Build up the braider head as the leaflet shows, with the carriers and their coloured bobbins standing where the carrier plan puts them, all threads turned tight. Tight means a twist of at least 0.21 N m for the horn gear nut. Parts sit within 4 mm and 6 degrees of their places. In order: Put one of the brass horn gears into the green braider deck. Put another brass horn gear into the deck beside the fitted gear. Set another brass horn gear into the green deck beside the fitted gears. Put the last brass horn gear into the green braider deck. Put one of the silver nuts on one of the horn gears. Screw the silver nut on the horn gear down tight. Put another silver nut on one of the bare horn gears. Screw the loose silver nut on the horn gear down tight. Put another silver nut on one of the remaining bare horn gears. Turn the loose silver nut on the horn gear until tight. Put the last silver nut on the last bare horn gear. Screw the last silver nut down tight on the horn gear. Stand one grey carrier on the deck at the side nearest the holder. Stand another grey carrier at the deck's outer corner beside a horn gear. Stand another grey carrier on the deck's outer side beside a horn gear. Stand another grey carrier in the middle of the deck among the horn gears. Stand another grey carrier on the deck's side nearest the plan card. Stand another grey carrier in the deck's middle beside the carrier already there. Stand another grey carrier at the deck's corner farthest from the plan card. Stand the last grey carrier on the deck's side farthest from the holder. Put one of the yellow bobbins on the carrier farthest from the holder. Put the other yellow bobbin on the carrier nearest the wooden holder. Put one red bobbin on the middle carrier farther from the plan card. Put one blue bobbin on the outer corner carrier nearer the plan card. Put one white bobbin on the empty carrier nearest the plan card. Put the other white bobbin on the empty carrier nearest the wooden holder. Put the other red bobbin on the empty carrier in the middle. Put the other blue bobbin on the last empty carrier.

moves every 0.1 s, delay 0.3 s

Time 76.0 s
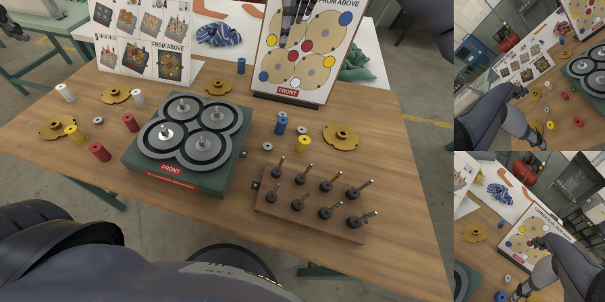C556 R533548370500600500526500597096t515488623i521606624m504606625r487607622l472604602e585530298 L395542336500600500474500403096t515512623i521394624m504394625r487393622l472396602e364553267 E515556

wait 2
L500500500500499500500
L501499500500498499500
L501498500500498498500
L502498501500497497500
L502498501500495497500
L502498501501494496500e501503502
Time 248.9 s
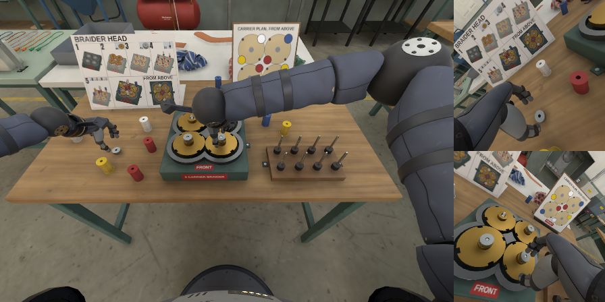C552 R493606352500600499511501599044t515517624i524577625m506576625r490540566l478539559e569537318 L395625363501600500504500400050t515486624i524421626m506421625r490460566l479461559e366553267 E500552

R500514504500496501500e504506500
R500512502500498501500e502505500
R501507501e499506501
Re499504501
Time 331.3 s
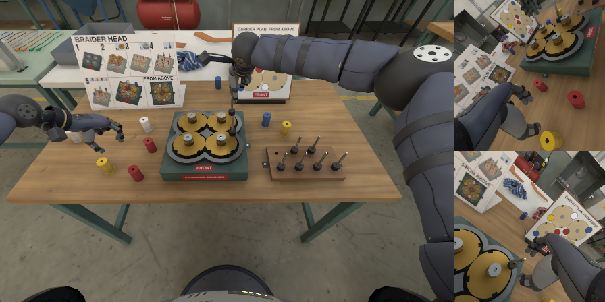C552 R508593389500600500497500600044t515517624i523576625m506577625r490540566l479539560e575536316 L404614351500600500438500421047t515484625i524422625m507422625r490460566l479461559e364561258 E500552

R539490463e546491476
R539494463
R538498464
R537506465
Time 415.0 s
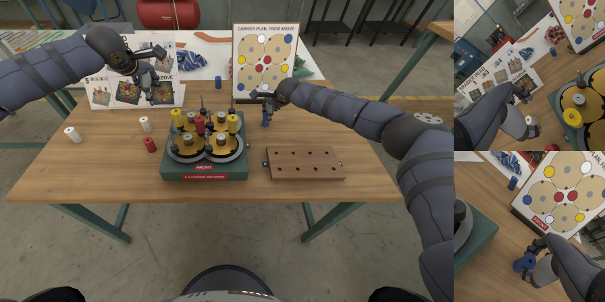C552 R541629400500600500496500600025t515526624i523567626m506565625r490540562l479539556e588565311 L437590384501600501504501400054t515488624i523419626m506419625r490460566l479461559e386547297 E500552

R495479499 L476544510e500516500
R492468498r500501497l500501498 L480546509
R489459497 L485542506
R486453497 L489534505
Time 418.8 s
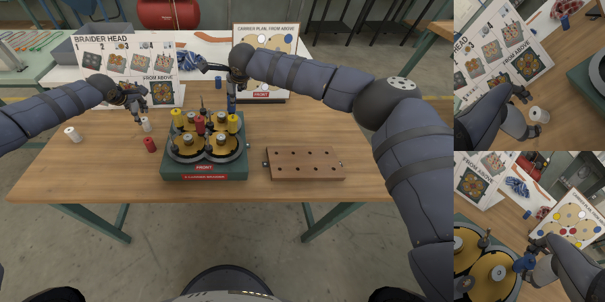C552 R504603393499600500496500600025t515526624i524566625m507565625r490543556l478542551e569551319 L415622394501600500503500400054t515488624i523419626m506419625r490460566l479461559e385560296 E500552

Rt500499500i500501500m500501500 L500512499t500495500m500505500
Rt500498500i499502500m500502500 L500515499t500496500i500506500m500506500
R500499500t500497500i499503500m500503500 L500514500t500496500i500506500m500506500
R500496500t500496500i500504500m500504500 L500510500t500496500i500506500m500505500
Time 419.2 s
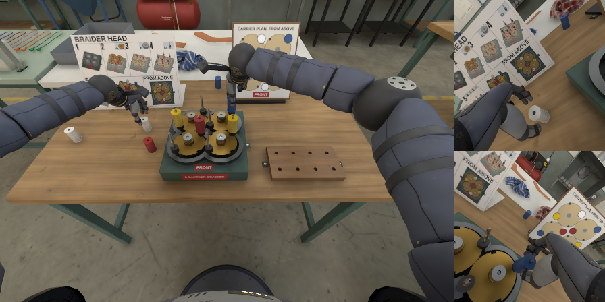C552 R504603393499600500496500600025t515525624i524566625m506565625r490543556l478542551e569551319 L415623394500600500503500400049t515485625i523421626m506422626r490460566l479461559e385560296 E500552

R501490500t500490500i500511500m500512500r500498504l500498504 Lt500496500i500507500m500506500
R503484500t500492500l500499503 Lt500496500i500507500m500506500
R511481499r500498507l501498506 Lt500495500i500507500m500506500
R520483498 Lt500495500m500506500
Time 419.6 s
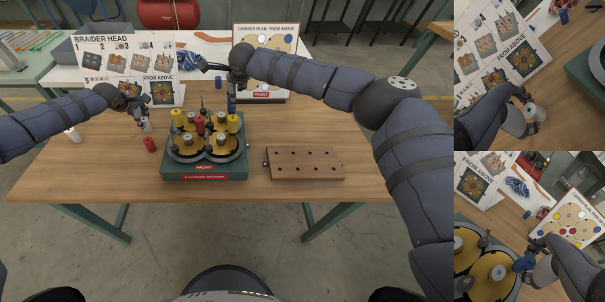C552 R504602393500600499496501600032t515522625i524570626m506569625r490543556l478542551e569551319 L415629394500600500503500400037t515480625i523428626m506428626r490460566l479461559e386563296 E500552

R533491498r500500503l500500503 L501500500t500500499i500501500m500506500
R543498498r500500502l500500502 Lt500494499i500505499m500503499
R548502497r500500502l500500502e538499487 Lt501483496i499510497m500506497r500500498l500500498
R549504497500500500500r500500502 L500500500t502477495i499511497m499507496r500500497l501500497
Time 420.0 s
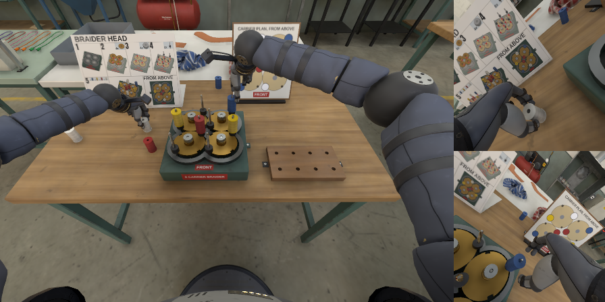C552 R509595393500600500496500600050t515514625i524579626m506579625r490541562l479539557e574548318 L415629394500600500503500400029t515478625i524434626m506435626r490460566l479461559e386563296 E500552

R550504496r500500502 Lt502479495
R550505496 Lt502479495i498511497m500508497r500500497l501499497
R551505497r500499501 Lm500508497r500500497
R550505497e530501480 L500499500i498512496l500500498
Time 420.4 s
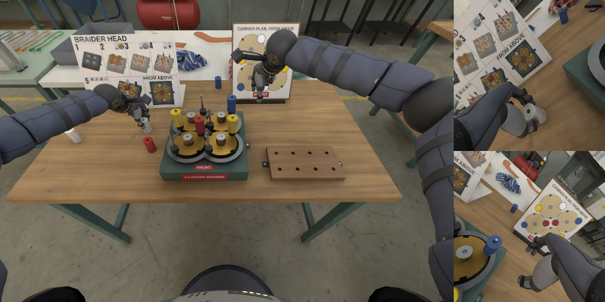C552 R529596392499600500496500600051t515514625i524579626m506579625r490541565l478539559e590548312 L415630394500600500503500400026t515477624i524436626m506436625r490460564l479461558e386563296 E500552

R545504497e526498481 L501495500r500500497l500500498
R538503498 L503489500
R527502498 L508478500t503479494r500499497l500499498
R517501499 L513468500
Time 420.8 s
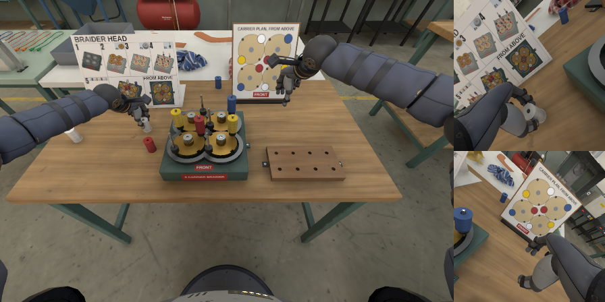C552 R551598390499600500496500600051t515514625i524579626m506579625r490540566l478539559e604550304 L415630394500600500503500400026t515476625i524435626m506436625r490460561l479460555e386563296 E500552

L519459500e501480504
R502500500 L523454499t503478494i497513496m500509496r499499499l500499499
L526451500t504476493m500510496
L527450500i497514496r499499499l500499499
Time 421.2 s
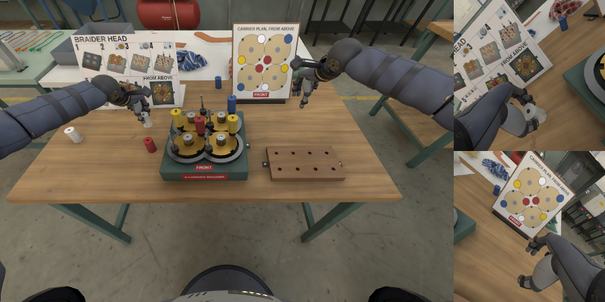C552 R564599390499600500496500600051t515514625i524579626m506579625r490540566l478539559e611550298 L418620394500600500503500400025t514476624i525436626m506436625r490459558l479460552e386560297 E500552

L526451500r500499499
L527453500e514477512
L531460500r500499499
L537469500
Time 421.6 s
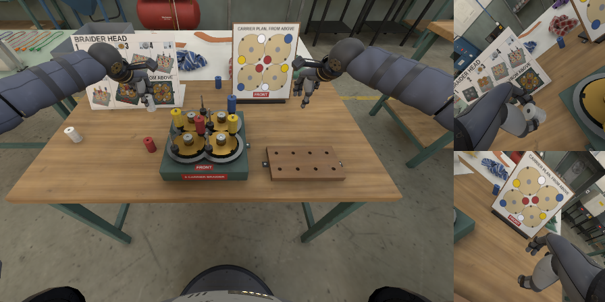C552 R564599390499600500496500600051t515514625i524579626m506579625r490540566l478539559e611550298 L429599394500600500503500400025t515476625i524435626m506436625r490458557l478459552e388551300 E500552

L544482500
L549492500
L553502500e532494518
L552507500
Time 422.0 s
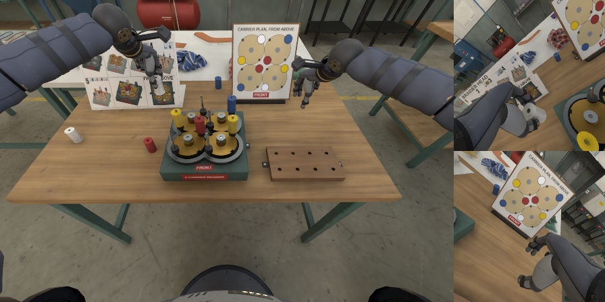C552 R564599390500600500496500600051t515514625i524579626m506579625r490540566l478539559e611550298 L443582394500600500503500400025t516476624i524435626m506436625r490457556l478458551e395543305 E500552

L545507500
L536508499
L522507499
L510505500
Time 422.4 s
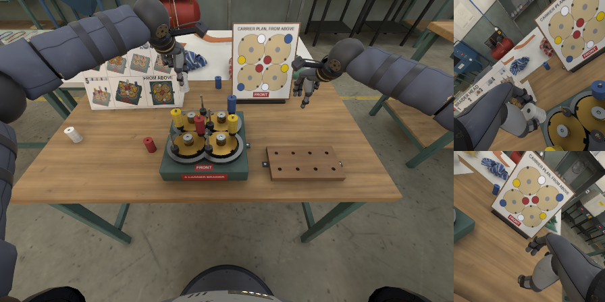C552 R564599390500600500496500600051t515514625i524579626m506579625r490540566l478539559e611550298 L465581394500600500503500400025t516476624i524435626m506436625r490457556l478458551e408541312 E500552

L503502500
hold
hold
L500500500
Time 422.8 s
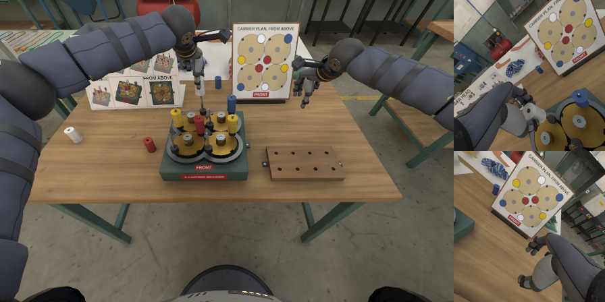C552 R564599390500600500496500600051t515514625i524579626m506579625r490540566l478539559e611550298 L476584394500600500503500400025t516476624i524435626m506436625r490457556l478458551e416542316 E500552

L499502500500500499500
L499505500
L498507500501500498500
L499510500
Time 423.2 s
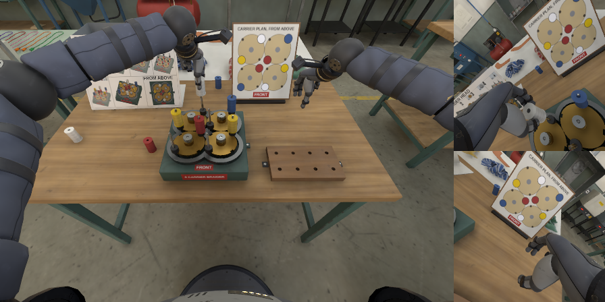C552 R564599390500600500496500600051t515514625i524579626m506579625r490540566l478539559e611550298 L476585394500600500503500400025t516476624i524435626m506436625r490457556l478458551e416542316 E500552

L500514500
L500521499
L500526499
L500527500e500509500
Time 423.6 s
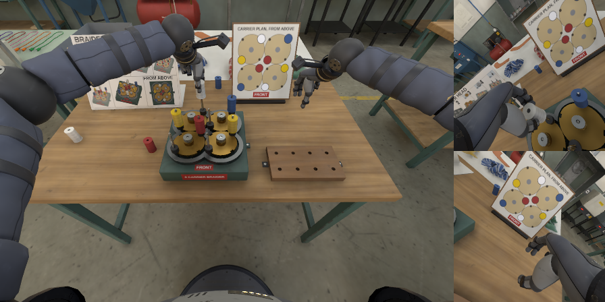C552 R564599390500600500496500600051t515514625i524579626m506579625r490540566l478539559e611550298 L476589394502600501503501400025t516476624i524435626m506436625r490457556l478458551e414544315 E500552

L500524500t502476493i497515495
L500516499
L500508499
L500502500
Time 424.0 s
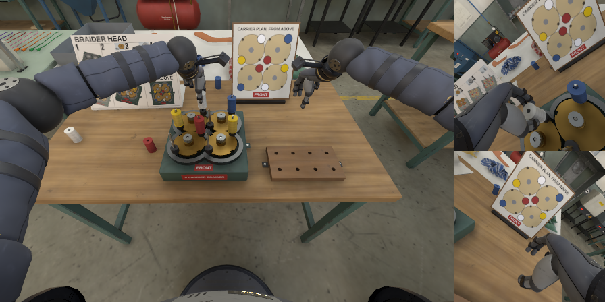C552 R564599390500600500496500600051t515514625i524579626m506579625r490540566l478539559e611551298 L476600394502600501503501400025t516476624i524435626m506436625r490457556l478458551e414549315 E500552

hold
hold
Lt501482495i498511496m500507497
L500500500t500494499i499504499m500503499
